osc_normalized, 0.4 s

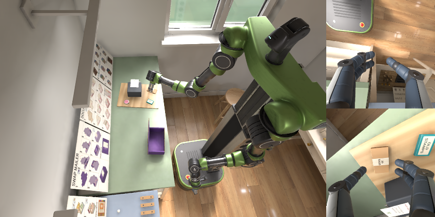R 408 -569 69, 7 -4 -100, 53 85 0, 64, tips 0 -41 146, 12 40 147, -12 40 147. L 265 293 22, -4 9 -100, -1 100 9, 26, tips 0 22 145, 12 -21 147, -12 -21 146. Base. Camera 591 453 1387, -15 -51 -85, -98 18 6

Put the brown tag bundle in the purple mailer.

[0.026, -0.007, -0.222, -0.005, 0.014, -0.002, -0.03, 0.000, 0.000, 0.000, 0.000, 0.000, 0.000, 0.000, 0.000, 0.000, 0.000, 0.000, 0.000, 0.000, 0.000, 0.000, 0.59, 0.000, 0.000, 0.000, 0.000, 0.000, 0.000, 0.000, 0.000, 0.000, 0.000, 0.000, 0.000]
